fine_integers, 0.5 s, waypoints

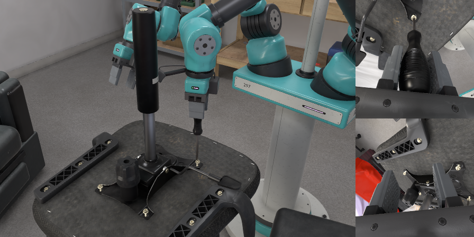R 713 -260 973, 48 -1 -88, -86 21 -47, 49. L 689 16 977, -1 -1 -100, -89 -46 1, 34. Camera 1319 519 1450, -63 -57 -53, -67 74 0
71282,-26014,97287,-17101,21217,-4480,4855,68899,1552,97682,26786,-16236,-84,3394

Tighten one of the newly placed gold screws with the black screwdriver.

71285,-26018,97271,-17100,21219,-4479,4855,68987,1631,97744,26810,-16253,-229,48
